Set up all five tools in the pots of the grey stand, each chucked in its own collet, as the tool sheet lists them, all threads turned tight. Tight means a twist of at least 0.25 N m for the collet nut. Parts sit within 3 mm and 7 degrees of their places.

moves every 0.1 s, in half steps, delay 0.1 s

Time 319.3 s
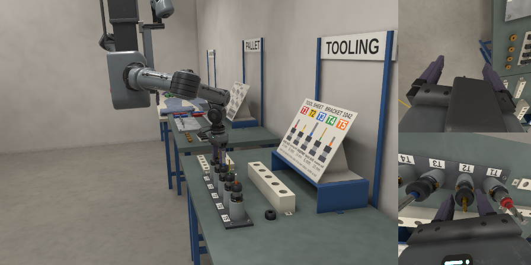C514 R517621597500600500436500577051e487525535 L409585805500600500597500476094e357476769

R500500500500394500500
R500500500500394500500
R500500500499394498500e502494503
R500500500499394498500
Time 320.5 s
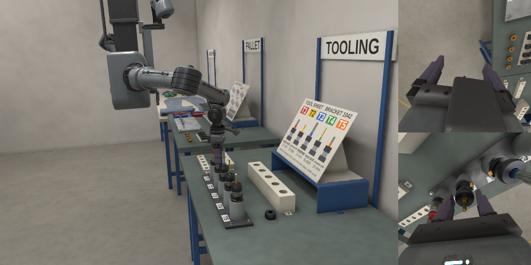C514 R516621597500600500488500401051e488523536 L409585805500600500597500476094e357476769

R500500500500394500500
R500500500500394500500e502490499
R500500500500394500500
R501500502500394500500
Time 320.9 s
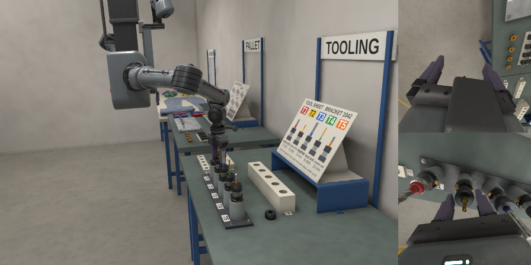C514 R516621597500600500564500423051e489521536 L409585805500600500597500476094e357475769

R500502500500396500500
R500500500500396500500e502492503
R499500498500394500500
R500498500500394500500
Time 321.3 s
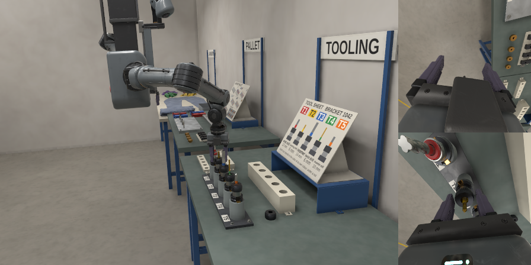C514 R516621597500600500600500492051e489520537 L409585806500600500597500476094e357475769

R500498500500394500500e504488505
R500500500500400500460
R502500499500432500460
R500500500500466500460
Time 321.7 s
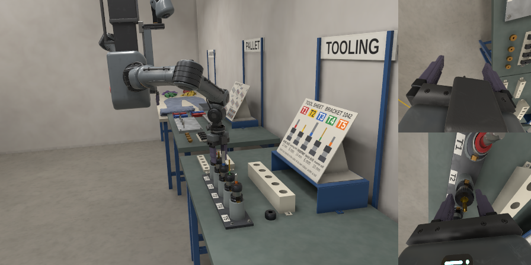C514 R516621597500600500571500570051e490518537 L409585805500600500597500476094e357475769

hold
R500500500500498500460
R500500500500500500490
R500500500500500500490
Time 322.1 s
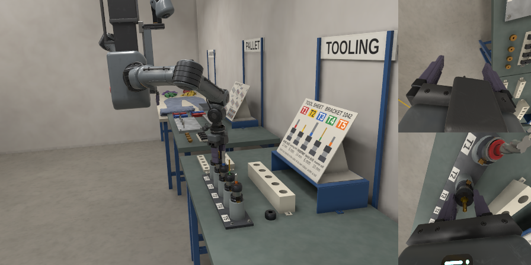C514 R516621597500600500564500577040e490518537 L409585805500600500597500476094e357475769

R500500500500500500490
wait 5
R500500500500544500500
R500500500500590500500
R500500500500606500500e499504498
R500500500500606500500
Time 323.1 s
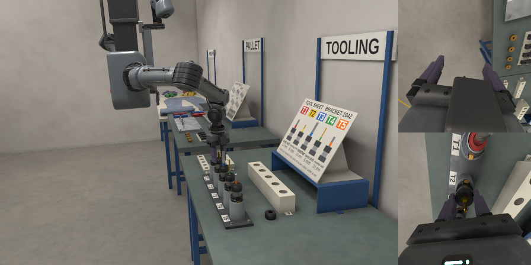C514 R516621597500600500591500542040e490519537 L409585805500600500597500476094e357475769

R500500500500606500500
R500500500500604500500
R500500500500604500500e497504500
R500500500500606500500
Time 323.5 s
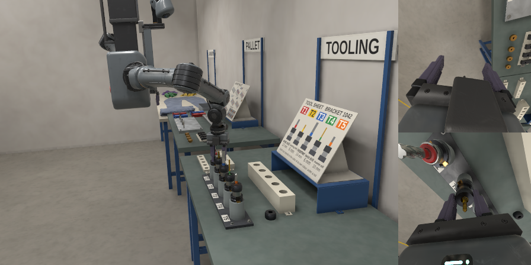C514 R516621597500600500593500464040e489520537 L409585806500600500597500476094e357475769

R500500500502606499500
R500500500502606499500e498504497
R500500500500606500500
R500500500500606500500
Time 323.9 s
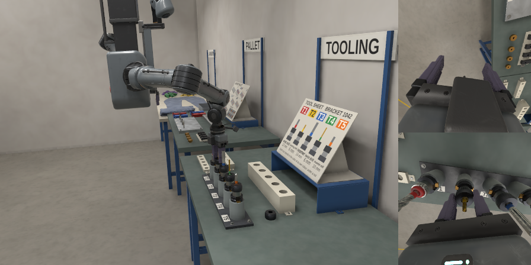C514 R516621597500600500538500408040e489521536 L409585806500600500597500476094e357475769

R500500500500606500500
R500500500500606500500e500502500 Le502500499
R500500500500606500500
R500500500500606500500
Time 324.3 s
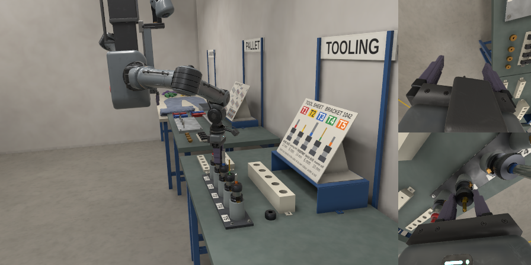C514 R516621597500600500450500413040e488523536 L409585805500600500597500476094e357475769

R500500500500606500500
R500500500500606500500e499502498
R500500500500606500500 Le497506500
R500500500500606500500
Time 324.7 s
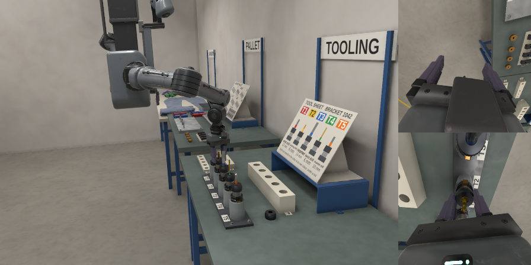C514 R516621597500600500406500467040e488524536 L409585805500600500597500476094e357475769

R500500500502606499500e498500497
R500500500502606499500
R500500500500604500500
R500500500500604500500
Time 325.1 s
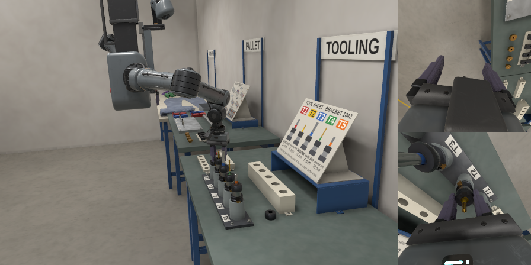C514 R516621597500600500416500554040e488525535 L409585805500600500597500476094e357476768

R500500500500592500500
R500500500500580500500
R500500500500576500500e500498500
R500500500500570500500
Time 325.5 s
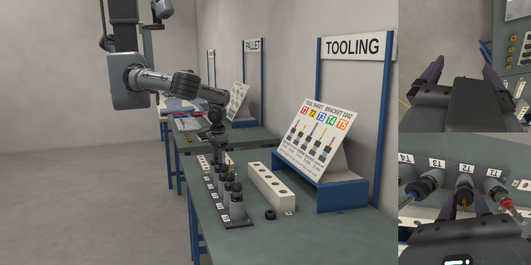C514 R516621597500600500465500594041e487526535 L409585805500600500597500476094e357476769

R503500500500542500500
R500502500500516500500
hold
hold
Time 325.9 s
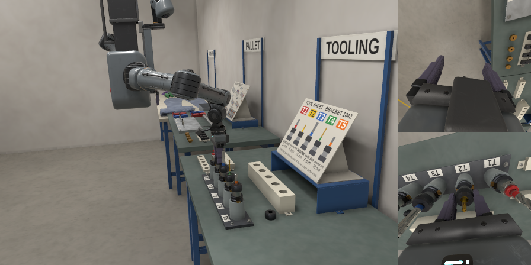C514 R517621597500600500482500598041e487526535 L409585805500600500597500476094e357476769

R499502498500502500514
hold
hold
R500500500
hold
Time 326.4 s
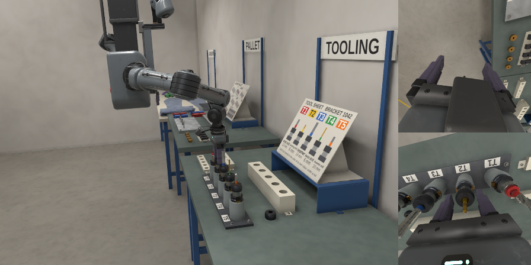C514 R516621597500600500483500599055e487527535 L409585805500600500597500476094e357476769

hold
hold
R500476500500492500500
R500448500500484500500e495470494
R502420499500478500500e494444495 Le500500500
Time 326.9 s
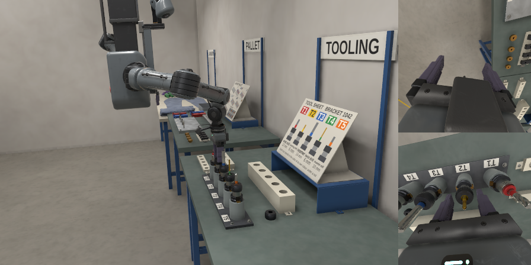C514 R516618597500600500479500598055e487526535 L409585806500600500597500476094e357476769

R504404495500474500506e490430497
R510408480498472501500e482430493
R520422463498474501500e473442487
R535448440501474502500e465472479
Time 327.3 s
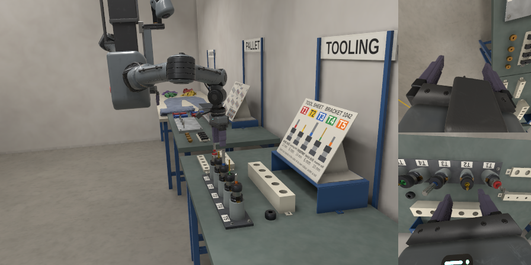C514 R518598594500600500460500592061e484512533 L409585806500600500597500476094e357476769

R547474421501474502500e465498476
R550500412498474501500e472508478
R553518409499472498500
R554528411499472498500
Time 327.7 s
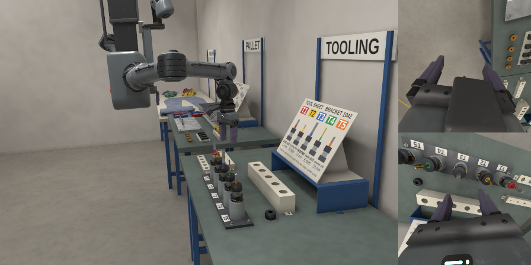C514 R528594577500600501443499582061e477509529 L409585805500600500597500476094e357476769

R552534412497474500500
R552538412499474498500
R552540412499474498500
R551542413499474498500
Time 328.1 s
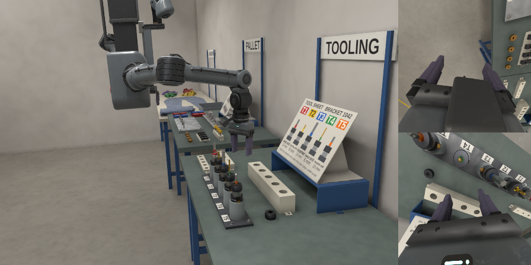C514 R541603555500600501426499567061e477513528 L409585805500600500597500476094e357476769

R552544415499472498500
R550552419499472498500
R548560423499474498500
R543570429499474498500e544536533
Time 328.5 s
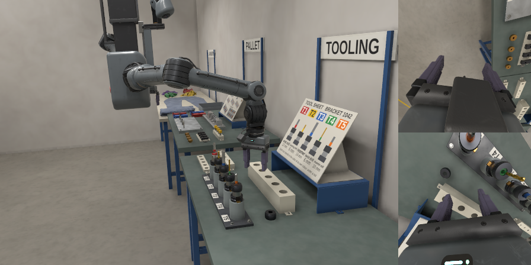C514 R551612539500600501415499552061e481515531 L409585805500600500597500476094e357476769

R538578437499472498500e547550537
R531588450499472498500e547562545 Le500500500
R525594462499474498500
R515586477499474498500
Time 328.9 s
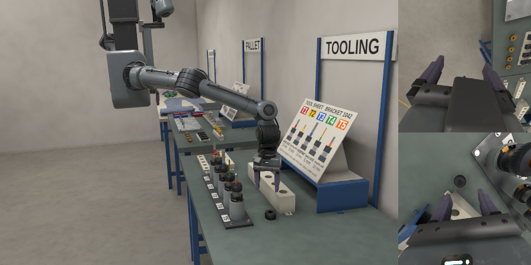C514 R558630526500600501406499533061e492525539 L409585805500600500597500476094e357475769

R509570489499474498500
R505550496499480498500
R503532500499486498500
R501514502500492500500
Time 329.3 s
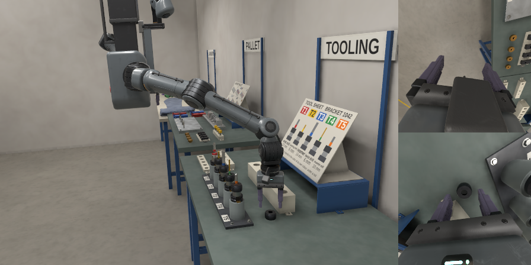C514 R560643523500600500401500517061e498536548 L409585806500600500597500476094e357476769

R500506500
hold
hold
hold
hold
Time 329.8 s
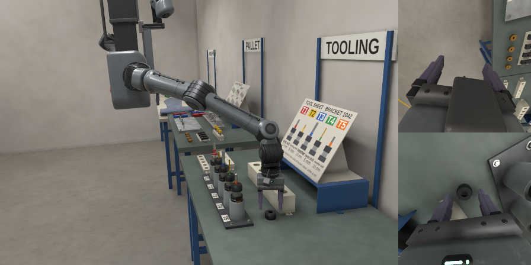C514 R560644523500600500401500515061e498538549 L409585805500600500597500476094e357476769

R501512502
R501524502
R501530504
R501528502
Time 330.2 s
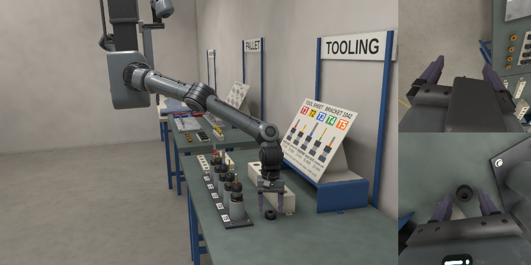C514 R560647523500600501401500515061e499540551 L409585805500600500597500476094e357476769

R500522500
R499512498
hold
R502502499
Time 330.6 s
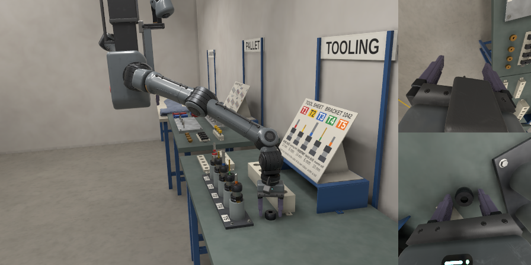C514 R560651523500600500401500515061e500545554 L409585805500600500597500476094e357476769

R502502499498500501460
R500502500498500501460
R500500500500500500460
hold
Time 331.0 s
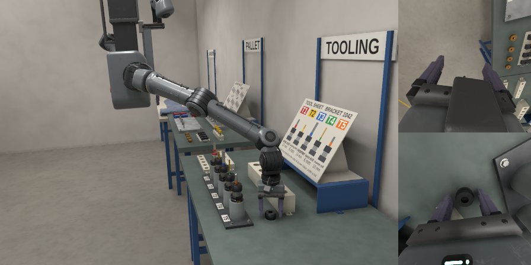C514 R560652523500600500401500515060e500545555 L409585806500600500597500476094e357476769

R500500500500500500460
R500500500500500500460
hold
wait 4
R500476500
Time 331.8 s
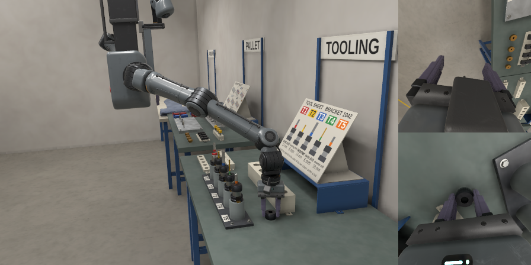C514 R560652523500600500401500515041e500545555 L409585805500600500597500476094e357476769

R500450500
R502420499
R500404503500500500500
R497402510
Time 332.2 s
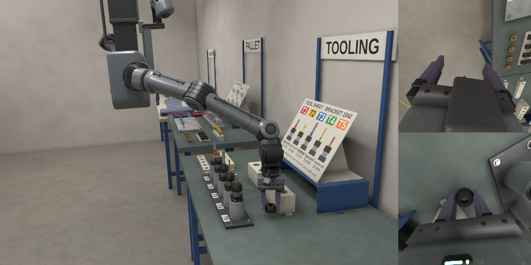C514 R560642523500600500401500515041e498536548 L409585805500600500597500476094e357476769

R494410519500498500500
R489434535501490502500
R485458551501480502500
R481474566500470500500
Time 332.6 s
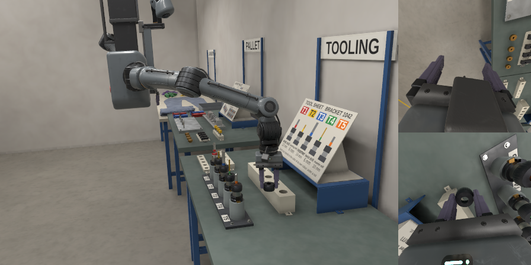C514 R558622529500600500400500510041e490522538 L409585805500600500597500476094e357476769

R480478574500466500500
R478480575501466502500
R478478575501466502500
R478480575500464500500
